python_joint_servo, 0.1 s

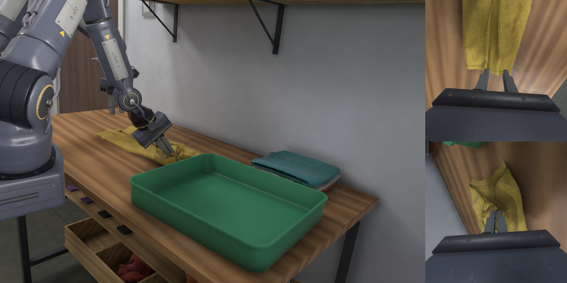R joints -49 58 -34 118 39 -17 86, 502 -86 32, 61 -8 -79, -78 11 -62, 4. L joints 10 34 17 101 -37 53 -50, 470 205 102, 1 0 -100, -98 -19 0, 30. Torso joints 507. Base. Camera -84 -913 392, 65 70 -30, 75 -66 8
right.servo_j([-0.847, 1.019, -0.602, 2.060, 0.680, -0.297, 1.494])
right.gripper.move(0.004)
left.servo_j([0.166, 0.593, 0.290, 1.771, -0.649, 0.930, -0.873])
left.gripper.move(0.030)
torso.move(0.507)
base.move(0.000, 0.000, 0.000)

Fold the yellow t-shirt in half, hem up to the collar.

right.servo_j([-0.845, 1.024, -0.599, 2.058, 0.681, -0.298, 1.495])
right.gripper.move(0.017)
